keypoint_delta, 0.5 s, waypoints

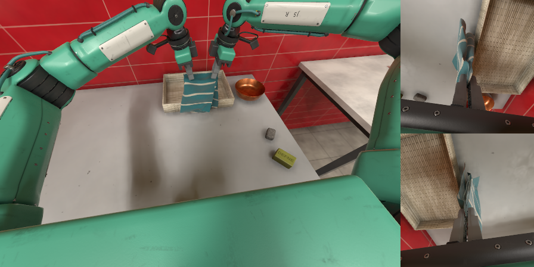R 54 314 509, -24 97 8, 13 11 -99, 3. L -37 311 499, 20 97 14, -13 -12 98, 4. Base. Head -9 54. Camera 550, 0 82 58, 100 0 0

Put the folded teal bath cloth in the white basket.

R477559628497493526495497536 L476559629496494524495498533 B500500500 E500500
